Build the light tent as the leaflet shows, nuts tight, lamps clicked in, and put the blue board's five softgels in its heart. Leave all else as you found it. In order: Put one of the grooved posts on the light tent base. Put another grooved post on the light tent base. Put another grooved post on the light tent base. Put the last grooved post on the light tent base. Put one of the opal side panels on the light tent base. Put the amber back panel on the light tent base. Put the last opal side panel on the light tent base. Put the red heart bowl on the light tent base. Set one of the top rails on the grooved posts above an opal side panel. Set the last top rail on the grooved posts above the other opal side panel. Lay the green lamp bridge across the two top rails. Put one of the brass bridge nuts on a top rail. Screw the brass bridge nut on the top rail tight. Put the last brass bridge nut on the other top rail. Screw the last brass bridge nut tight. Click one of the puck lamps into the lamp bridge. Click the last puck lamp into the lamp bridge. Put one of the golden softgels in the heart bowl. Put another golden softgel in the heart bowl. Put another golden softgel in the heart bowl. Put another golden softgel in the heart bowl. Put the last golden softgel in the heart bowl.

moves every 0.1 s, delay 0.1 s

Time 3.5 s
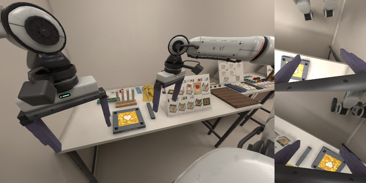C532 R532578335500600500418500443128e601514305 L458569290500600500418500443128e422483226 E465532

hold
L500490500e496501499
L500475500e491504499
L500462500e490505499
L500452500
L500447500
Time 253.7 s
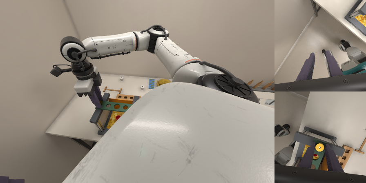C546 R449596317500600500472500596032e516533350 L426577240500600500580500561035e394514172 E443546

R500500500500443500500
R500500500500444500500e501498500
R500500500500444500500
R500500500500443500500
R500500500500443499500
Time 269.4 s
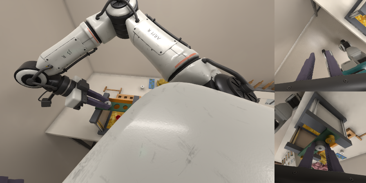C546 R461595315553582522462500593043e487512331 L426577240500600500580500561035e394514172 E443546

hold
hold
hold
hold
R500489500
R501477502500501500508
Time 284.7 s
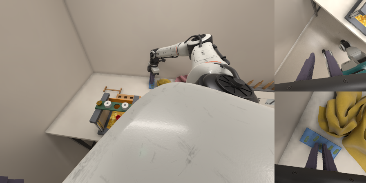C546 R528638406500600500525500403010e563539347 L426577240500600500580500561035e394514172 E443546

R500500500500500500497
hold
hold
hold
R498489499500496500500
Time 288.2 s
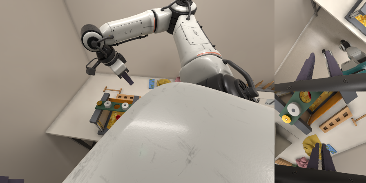C546 R487581337537588531437499578008e528509347 L426577240500600500580500561035e394514173 E443546

R483501451501477497500e455476481
R481510451501478498500e450485480
R480516452501479499500e446492476
R480522453501481499500
R480525454501483499500
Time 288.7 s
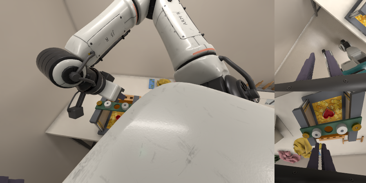C546 R477584311523584549410500543008e500501334 L426577240500600500580500561035e394514173 E443546

R479527454500483499500
R479528455500483500500
R481530462501483500500
R484532472501485500500e466517467
R491531494500490501500e484514487
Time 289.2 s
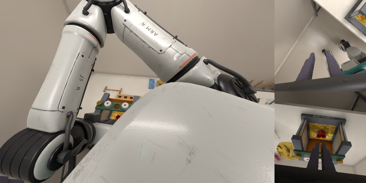C546 R467600289507582557401501511008e473508313 L426577241500600500580500561035e394514173 E443546

R498528516499495501500e500514510
R503526529e509519524
R505526533
R505525534
R505524534
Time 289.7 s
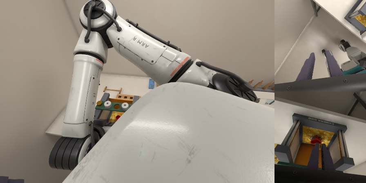C546 R467615301503582557400500504008e477517323 L426577240500600500580500561035e394514172 E443546

R504522530
R503518525e514514518
R502514518e513519517
R502511512e511520514
R501506506e508513510
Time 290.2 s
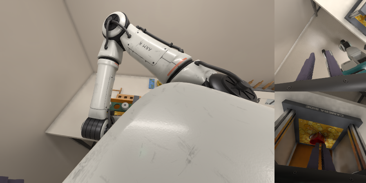C546 R468625314503582557400500504008e485525333 L426577240500600500580500561035e394514172 E443546

Re502504502
hold
hold
R500500500500500500508
hold
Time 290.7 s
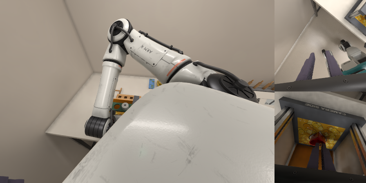C546 R469626315502582557400500504008e485526334 L426577240500600500580500561035e394514172 E443546

hold
hold
hold
hold
hold
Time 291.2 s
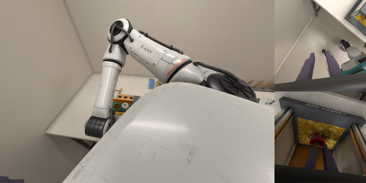C546 R469626315502582557400500504016e485526334 L426577240500600500580500561035e394514172 E443546

hold
R499493493
R498485484
R496479473
R496476466
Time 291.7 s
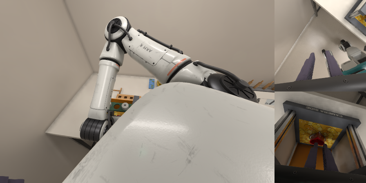C546 R468621308502582557400500504016e482524330 L426577240500600500580500561035e394514172 E443546

R495474463
R495472463
R499466468500502500500
R504461478499505500500e500466485
R511462502497508500500e522461506
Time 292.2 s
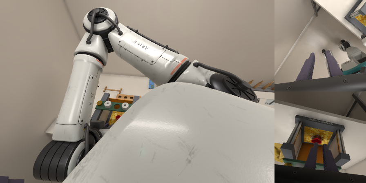C546 R467603291504582557400500507016e475514319 L426577240500600500580500561035e395514173 E443546

R517465525496511500500
R521470539496512500500
R521475543497512500500
R521479543497514501500
R521482545496516501500
